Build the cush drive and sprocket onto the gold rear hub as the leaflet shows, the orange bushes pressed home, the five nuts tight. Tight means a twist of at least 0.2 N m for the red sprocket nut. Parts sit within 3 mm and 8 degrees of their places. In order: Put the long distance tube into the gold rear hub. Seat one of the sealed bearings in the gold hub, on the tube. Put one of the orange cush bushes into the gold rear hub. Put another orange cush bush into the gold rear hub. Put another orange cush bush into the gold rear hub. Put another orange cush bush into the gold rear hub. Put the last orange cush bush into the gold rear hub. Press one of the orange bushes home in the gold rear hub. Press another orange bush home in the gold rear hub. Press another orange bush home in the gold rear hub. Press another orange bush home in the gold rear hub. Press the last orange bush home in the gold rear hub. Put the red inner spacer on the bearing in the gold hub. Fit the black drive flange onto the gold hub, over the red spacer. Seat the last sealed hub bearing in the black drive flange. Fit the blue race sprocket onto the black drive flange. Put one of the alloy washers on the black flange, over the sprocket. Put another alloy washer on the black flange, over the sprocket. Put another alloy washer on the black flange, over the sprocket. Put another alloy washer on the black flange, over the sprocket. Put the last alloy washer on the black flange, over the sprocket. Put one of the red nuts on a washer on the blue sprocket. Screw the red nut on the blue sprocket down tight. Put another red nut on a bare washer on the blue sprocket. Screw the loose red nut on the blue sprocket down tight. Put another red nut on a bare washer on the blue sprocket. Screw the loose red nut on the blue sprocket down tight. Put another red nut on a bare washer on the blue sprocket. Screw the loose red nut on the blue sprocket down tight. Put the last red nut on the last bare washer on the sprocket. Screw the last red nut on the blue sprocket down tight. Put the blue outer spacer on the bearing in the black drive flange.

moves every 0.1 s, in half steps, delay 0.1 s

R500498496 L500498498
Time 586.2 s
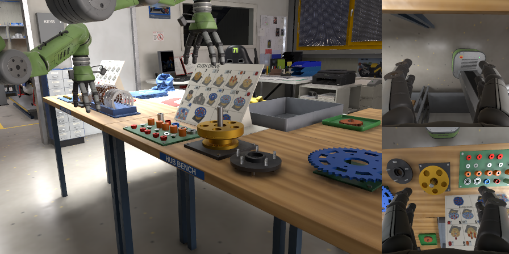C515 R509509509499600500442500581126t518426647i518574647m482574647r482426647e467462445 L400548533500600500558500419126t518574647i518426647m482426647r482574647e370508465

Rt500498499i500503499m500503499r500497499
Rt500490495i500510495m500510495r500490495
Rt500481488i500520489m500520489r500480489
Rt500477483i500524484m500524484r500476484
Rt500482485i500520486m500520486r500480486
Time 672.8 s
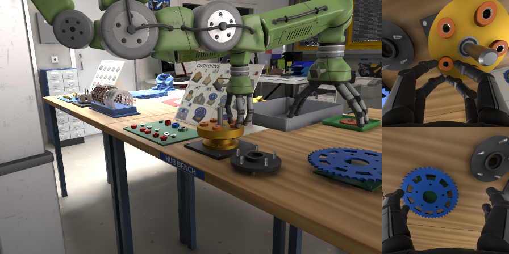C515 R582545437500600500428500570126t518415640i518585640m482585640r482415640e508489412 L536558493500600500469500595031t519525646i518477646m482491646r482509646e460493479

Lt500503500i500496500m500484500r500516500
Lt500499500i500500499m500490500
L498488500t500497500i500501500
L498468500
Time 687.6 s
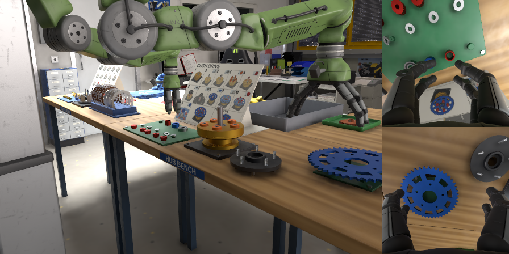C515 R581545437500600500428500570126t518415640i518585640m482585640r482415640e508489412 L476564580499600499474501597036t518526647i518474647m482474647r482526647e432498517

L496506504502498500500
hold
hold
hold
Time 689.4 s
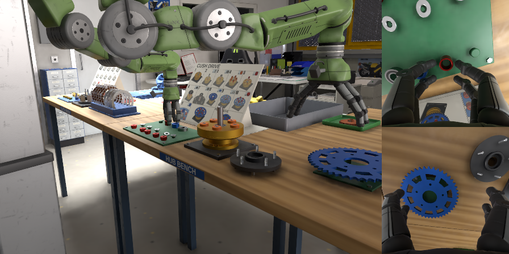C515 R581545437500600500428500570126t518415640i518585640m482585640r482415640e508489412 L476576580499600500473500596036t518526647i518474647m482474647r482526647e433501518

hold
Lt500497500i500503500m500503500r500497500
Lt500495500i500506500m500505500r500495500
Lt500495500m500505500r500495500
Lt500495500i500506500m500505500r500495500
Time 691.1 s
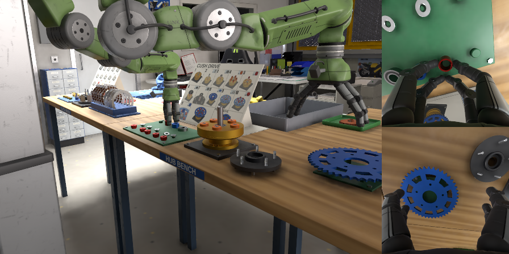C515 R581545437500600500428500570126t518415640i518585640m482585640r482415640e508489412 L476576580499600500473500596025t518520647i518479647m482493647r482507647e433501517

Lt500488496i500517494m500514492r500486492
Lt500488496i500518494m500514492r500486492
Lr500486493
hold
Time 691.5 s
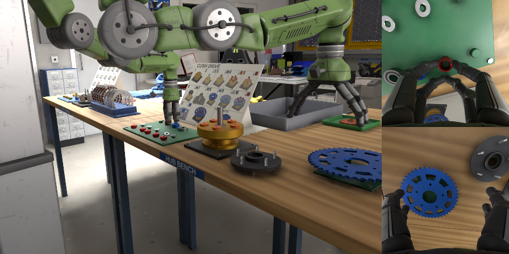C515 R581545437500600500428500570126t518415640i518585640m482585640r482415640e508489412 L476576580499600500473500596021t518519646i518481646m482495645r482505645e433501517

hold
L498476498
L498454496
L504434488
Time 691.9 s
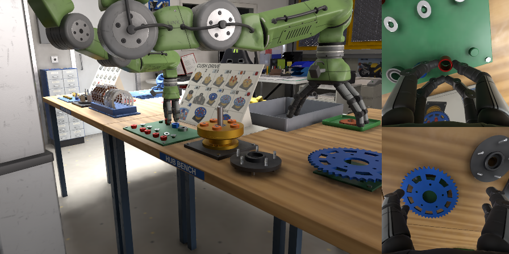C515 R581545437500600500428500570126t518415640i518585640m482585640r482415640e508489412 L476571580499600500473500596021t518519646i518481646m482495645r482505645e432500517

L512426476
L528432452
L541444430
L551458418498500500500
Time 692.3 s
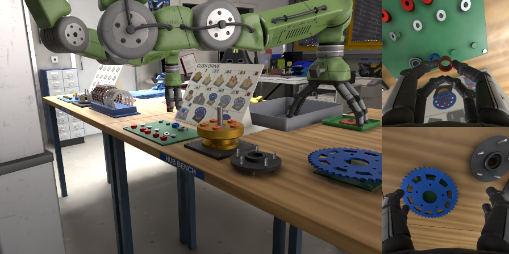C515 R581545437500600500428500570126t518415640i518585640m482585640r482415640e508489412 L482557571500600501473499596021t518519646i518481646m482495645r482505645e433499510

L553466414
L553470412
L553470412
L553470412
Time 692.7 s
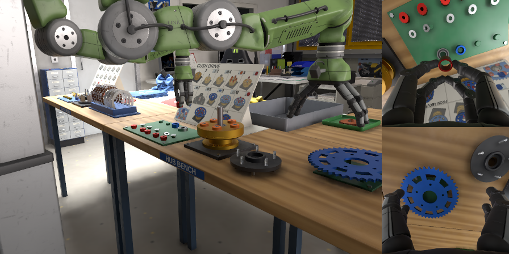C515 R581545437500600500428500570126t518415640i518585640m482585640r482415640e508489412 L493551553500600501473499596021t518519646i518481646m482495645r482505645e436498501

L553470412
L553470414
L553470414
L553470416
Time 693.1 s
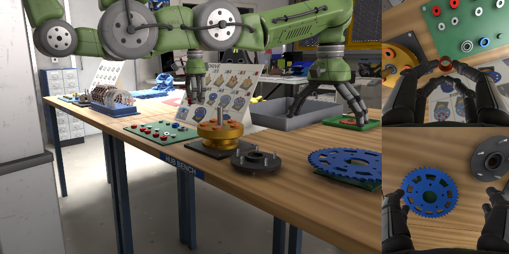C515 R581545437500600500428500570126t518415640i518585640m482585640r482415640e508489412 L505544534499600500473499596021t518519646i518481646m482495645r482505645e440494493

L551470416
L551472416
L547478420
L543486428
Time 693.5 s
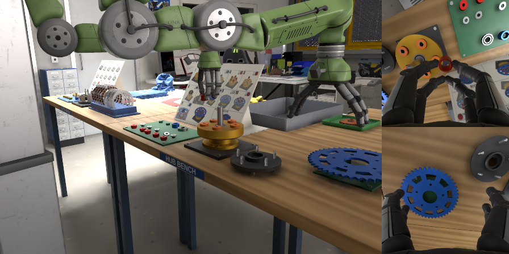C515 R582545437500600500428500570126t518415640i518585640m482585640r482415640e508489412 L517539515499600500473500596021t518519646i518481646m482495645r482505645e446489486

L537494438
L530500450
L522504460
L516504470
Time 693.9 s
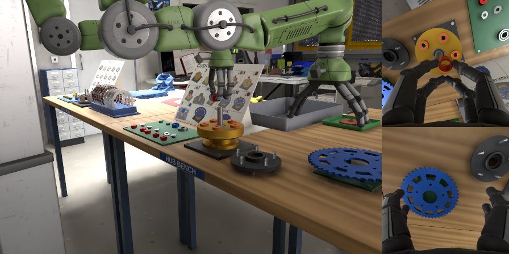C515 R582545437500600500428500570126t518415640i518585640m482585640r482415640e508489412 L524539504499600500472500596021t518519646i518481646m482495645r482505645e451487482

L508502480
L502502490
hold
L498498500
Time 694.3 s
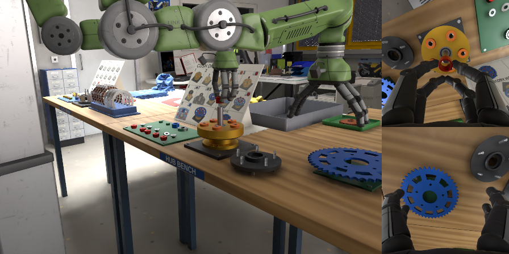C515 R581545437500600500428500570126t518415640i518585640m482585640r482415640e508489412 L526539501499600500473500596021t518519646i518481646m482495645r482505645e452487481

hold
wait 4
L494498502
hold
hold
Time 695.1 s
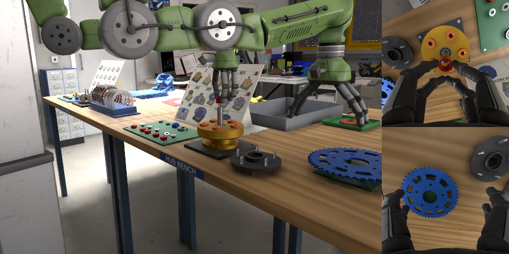C515 R582545437500600500428500570126t518415640i518585640m482585640r482415640e508489412 L525539501499600500473500596021t518519646i518481646m482495645r482505645e452487481

hold
L496508498
L496520498
L496536500
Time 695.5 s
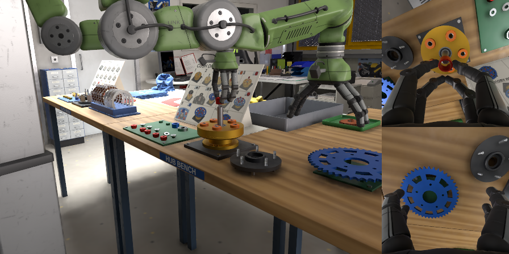C515 R582545437500600500428500570126t518415640i518585640m482585640r482415640e508489412 L525541501499600500473500596021t518519646i518481646m482495645r482505645e451488481

L496546500
L496552500
L496554500
L496542500
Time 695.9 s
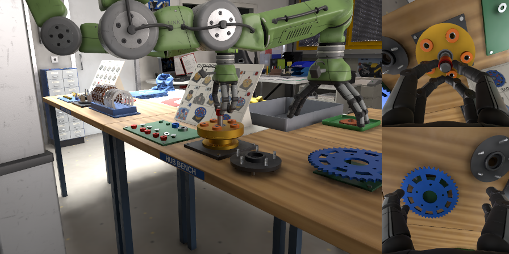C515 R582545437500600500428500570126t518415640i518585640m482585640r482415640e508489412 L525553501499600500473500596021t518519646i518481646m482495645r482505645e451493481

L496526500t500491497i500513495m500510495r500490495
L496512500t500497499i500505499m500504499r500496499
Lt500501500i500499500m500499500r500501500
Lt500501500i500499500m500499500r500501500
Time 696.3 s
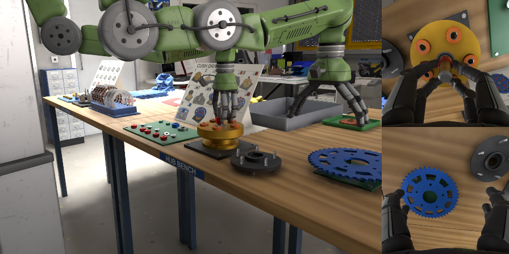C515 R581545437500600500428500570126t518415640i518585640m482585640r482415640e508489412 L525556501499600500473500596024t518520647i518479647m482493646r482507646e451495481

L496498500t500502500i500498500m500498500r500502500
Lt500502500i500498500m500498500r500502500
Lt500506500i500495500m500493500r500507500
Lt500508500i500493500m500484501r500517501
Lt500505500i500495500m500484501
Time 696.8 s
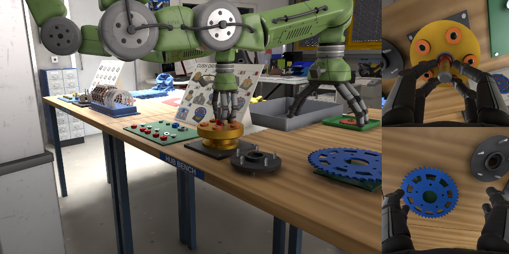C515 R581545437500600500428500570126t518415640i518585640m482585640r482415640e508489412 L525556501499600500473500596032t518524647i518476647m482489646r482511646e451495481

Lt500501500i500499500r500512501
Lt500498500m500494500
hold
hold
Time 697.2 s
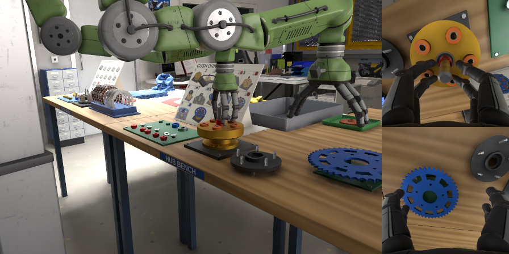C515 R582545437500600500428500570126t518415640i518585640m482585640r482415640e508489412 L525556501499600500473500596037t518526647i518473647m482475647r482525647e451495481

Lr500501500
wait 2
R476500506 L496478500t500501500m500499500
R452504516 L496452500
R424508525e448530496 L496428500
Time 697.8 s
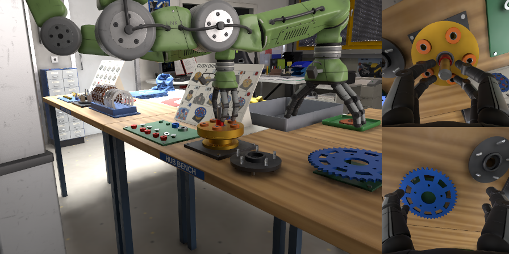C515 R577545439500600500428500570126t518415640i518585640m482585640r482415640e504490412 L525552501499600500473500596037t518526647i518474647m482474647r482526647e451493481

R404510533 L492418504
R398516535 L480432522500498500500
R402524535 L464458544500496500500
R412536531500502502500 L451486564500492500500
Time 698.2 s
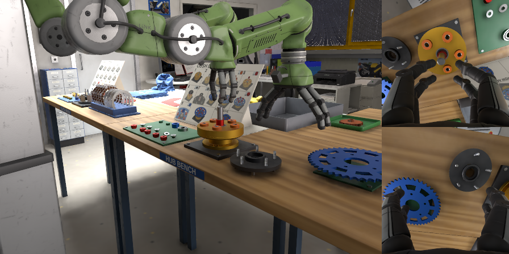C515 R557549446501600500428501570126t518415640i518585640m482585640r482415640e489497409 L522538506500600500471500596037t518527647i518474647m482473647r482526647e449488483

R426542527 L443504581500492500500
R440546523 L441516585500492502500
R452546516 L439518583500490502500
R464538510 L439520583500490500500
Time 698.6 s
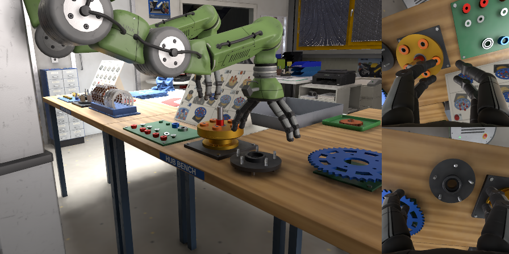C515 R544559451500600499429501570126t518415640i518585640m482585640r482415640e481502407 L509541524499600499465500593037t518527647i518474647m482473647r482526647e442490489

R474526506 L439520583500492500500
R486514504502500500500 L439528581502492500500
R494504500 L445536574502492500500
L451550566502492500500
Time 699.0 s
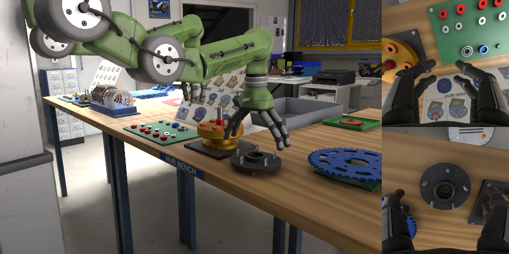C515 R541563452500600500429500570126t518415640i518585640m482585640r482415640e479504406 L497547542500600499459501591037t518527647i518474647m482473647r482526647e436494496

L457562558502492500500
L464568546
L472568536502496500500
L480556524
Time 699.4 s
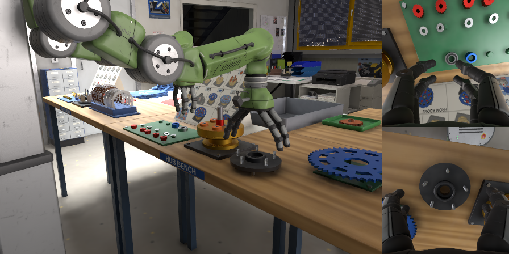C515 R541563452500600500429500571126t518415640i518585640m482585640r482415640e479504405 L490561553500600499455500589037t518527647i518474647m482473647r482526647e433500500

L488536514502498500500
L492518506
hold
hold
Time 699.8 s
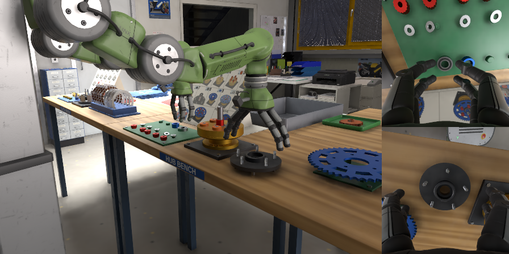C515 R541563452500600500429500570126t518415640i518585640m482585640r482415640e479504405 L488567555499600500454500589037t518527647i518474647m482473647r482526647e433502501

hold
hold
hold
L502498498
hold
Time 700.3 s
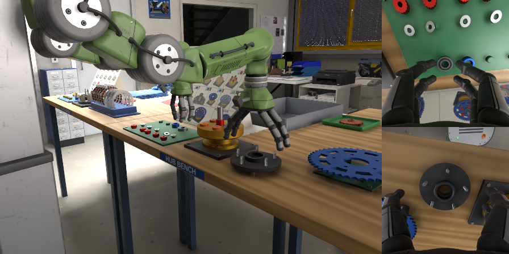C515 R541563452500600500429500570126t518415640i518585640m482585640r482415640e479504405 L488567555499600500454500589037t518527647i518474647m482473647r482526647e433502501

hold
hold
R500516500 L498512498
R502536500 L498526498
R502552500 L498536498
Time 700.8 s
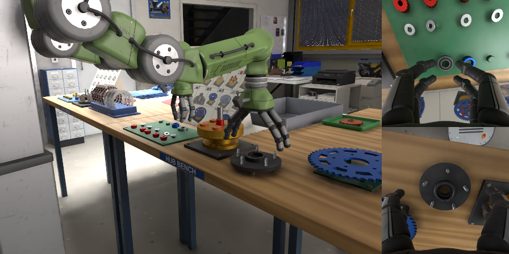C515 R541565452500600500429500570126t518415640i518585640m482585640r482415640e479506406 L488569555499600500454500589037t518527647i518474647m482473647r482526647e433503501

R502556498 L498538498
R500546498 L498530498
R498528498 L498520498
R498512498 L498510498
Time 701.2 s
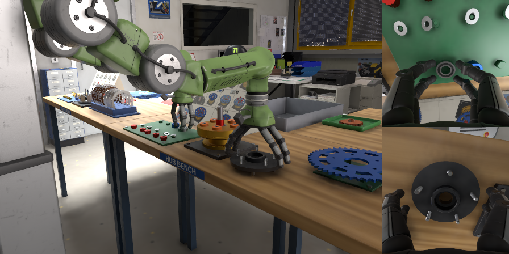C515 R541576452500600500429500571126t518415640i518585640m482585640r482415640e479510406 L488576555499600500454500589037t518527647i518474647m482473647r482526647e433505501

hold
R498498500 Lr500501500
Rt500503502i500498502m500498502r500502502 Lt500497500i500503500m500503500r500497500
Rt500509505i500492505m500492505r500508505 Lt500495500i500506500m500505500r500494500
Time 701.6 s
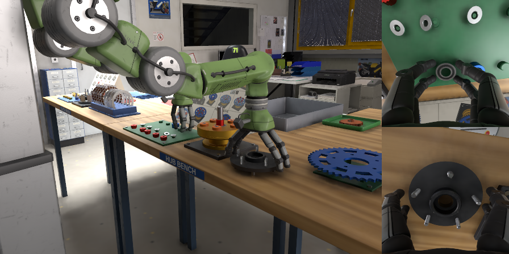C515 R541577452500600500429500571126t518415640i518585640m482585640r482415640e479510406 L488577554499600500454500589037t518527647i518474647m482473647r482526647e433505501

Rt500512507i500488507m500488507r500512507 Lt500495500m500505500
Rt500510505i500487505m500487505r500513505 Lt500495500i500506500m500505500r500494500
Rt500507503i500488503m500488503r500512503 Lt500495500i500506500m500505500r500494500
Rt500499500i500493503m500493503r500507503 Lt500495500i500501500m500505500r500499500
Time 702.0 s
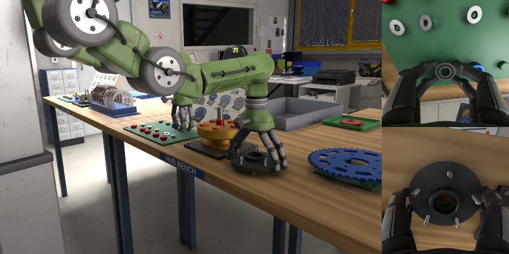C515 R541577452500600500429500571126t518425645i518576645m482576645r482424645e479510406 L488577555499600500454500589026t518521647i518479647m482479647r482521647e433505501

Rt500512503i500475507m500476507r500525507 Lt500497499i500505498m500504499r500495498
Rt500525505i500457507m500457507r500544507 Lt500494497i500512495m500510496r500489495
Rt500530506i500451506m500452506r500551506 Lt500490495i500518493m500516493r500482493
Lt500489495i500518493m500517493
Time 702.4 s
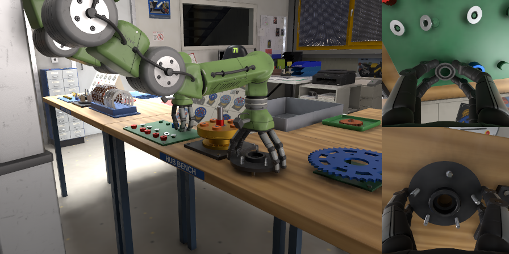C515 R541577452500600500429500571126t519425645i518573646m482573646r482425645e479510406 L488577554499600500454500589023t518520646i518480646m482480646r482519646e433505501

Rm500453505 Lt500489496i500517494m500516494
Rt499528505 Lm500515495r500483494
hold
hold
R498478498 L496480504
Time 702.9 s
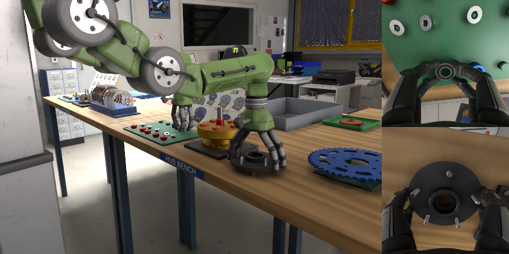C515 R541577452500600500429500571126t519426645i518573646m482573646r482425645e479510406 L488577554499600500454500589021t519518646i518482646m482481646r482519646e433505501

R498452498 L494460508
R502418500 L488436514
R498396500 L484420518
R496392504e510476510 L484414518
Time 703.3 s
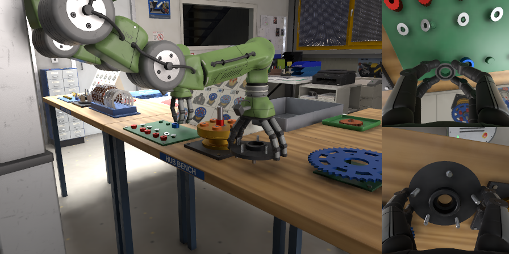C515 R541563452500600500429500571126t519426645i518573646m482573646r482425645e479505406 L487565558500600500454500589021t519518646i518482646m482481646r482519646e432501502

R492400514e516490516 L486422516
R482418540e520488526 L490444514
R473432566e520476536 L494464510e504486510
R465446584e514484524 L496482504e502494508
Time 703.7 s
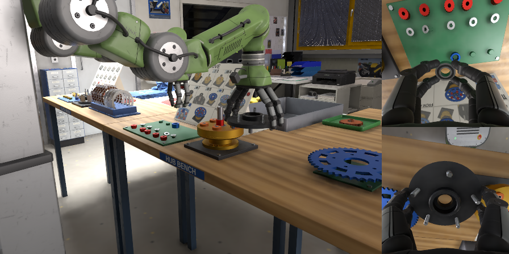C515 R538545460500600500429500570126t519426645i518573646m482573646r482425645e482502410 L485552561500600500454500589021t519518646i518482646m482481646r482519646e432496504

R459456590
R457460592
R459460590 L496498498
R461464584
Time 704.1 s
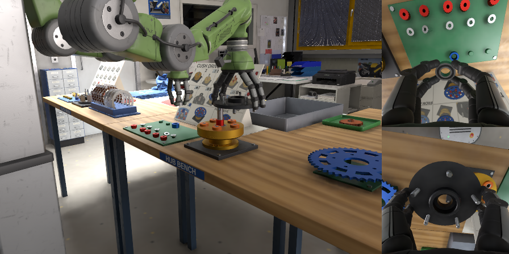C515 R530537480500600499429501571126t519426645i518573646m482573646r482425645e486497421 L485552561499600500454500589021t519518646i518482646m482481646r482519646e432496504

R465468574t499529505i501453505m501454505
R471478562
R474488552
R480500540
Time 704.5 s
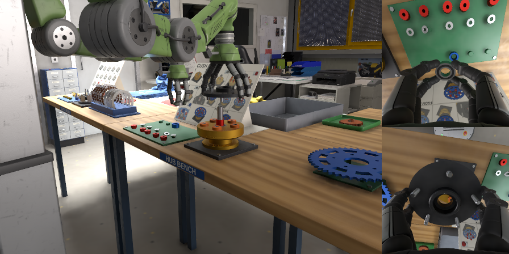C515 R523534495500600499429501571126t519426645i518573646m482573646r482426646e487495431 L485552561499600500454500589021t519518646i518482646m482481646r482519646e432496504

R486510528
R492528516e500510508 Le502500504
R494544506e498518500
R496556498e498532496 Le504502504
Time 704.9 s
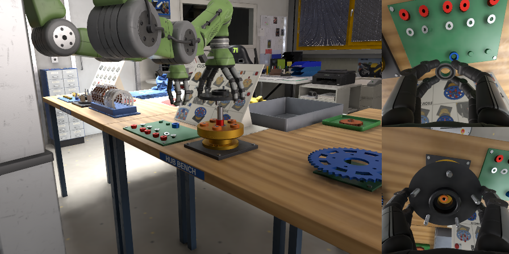C515 R521540500500600499429501570126t519426645i518573646m482573646r482426646e487497434 L485552561500600500454500589021t519518646i518482646m482481646r482519646e432496504

R500560496
R500550496
R500536496
R498518496 Lt499491497i501516494m501515494r501483494
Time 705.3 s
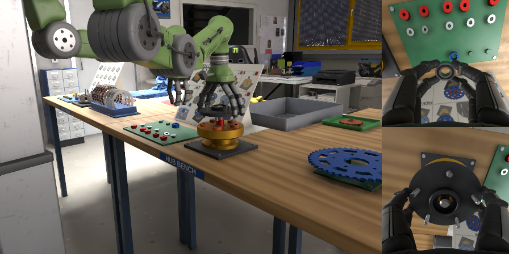C515 R521552500500600500429500570126t519426645i518573646m482573646r482426646e486504432 L485552561499600500454500589021t519518646i518482646m482481646r482519646e432496504

Rt499530506i501454506m501455506r501551506
hold
hold
hold
hold
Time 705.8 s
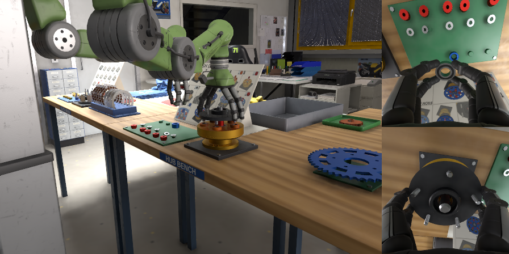C515 R521553500500600500429500570126t519426645i518574646m482573646r482426646e486505432 L485552561499600500454500589021t519519646i518482646m482481646r482519646e432496504

R500496498
hold
Ri501453505m501454505r501550505 Li501516495m501515495r501483494
Li501516495m501515495r501483494
Li501516495m501515495r501483494
Li501516494m501515494r501483494
R500498496i501453505m501455505r501550505 Li501516494m501515494r501483494
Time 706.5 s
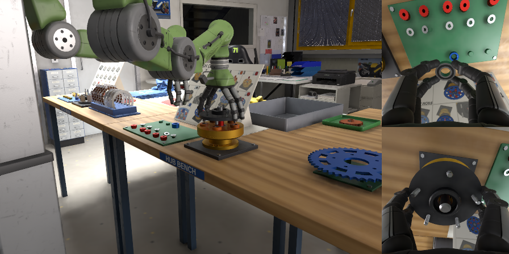C515 R521553500500600500429500570126t519426645i518574646m482573646r482426646e486505432 L485552561499600500454500589021t519519646i518482646m482481646r482519646e432496504

R500504496i501454505m501455505r501550505 Li501516494m501515494r501483494
R498510496i501454505m501455505r501550505 Li501516494m501515495r501483494
R498512498i501454505m501455505r501550505 Li501516494m501515495r501483494
R498512498i501454505m501455505r501550505 Li501516494m501515495r501483494
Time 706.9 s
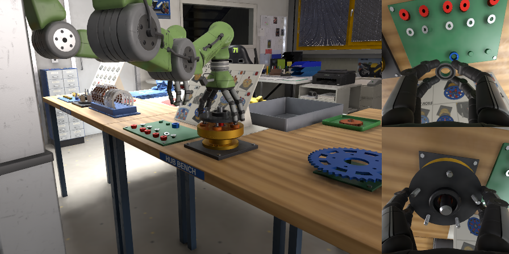C515 R521555500500600500429500570126t519426645i518574646m482573646r482426646e486506432 L485552561499600500454500589021t519519646i518482646m482481646r482519646e432496504

R498514496i501454505m501455505r501550505 Li501516494m501515494r501483494
R498510496i501454505m501455505r501550505 Li501516494m501515494r501483494
Ri501454505m501455505r501550505 Li502516494m502515494r502483494
Rt499531505i501454505m501455505r501550505 Li502516494m502515495r502483494
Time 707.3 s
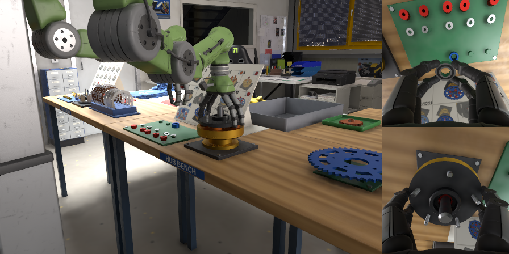C515 R521558500500600500429500571126t519426645i518574646m482573646r482426646e486507432 L485552561499600500454500589021t519519646i518482646m482481646r482519646e432496504

Ri501454505m501455505r501550505 Li502516494m502515495r502483494
Ri501454506m501455506r501550506 Li502516494m502515495r502483494
R500500498t499515504i501477506m501478506r501525506 Li502516494m502515494r502483494
Rt500499500i500500501m500500501r500500501 Li502516494m502515494r502483494
Ri500501500m500501500r500499500 Li502516494m502515494r502483494
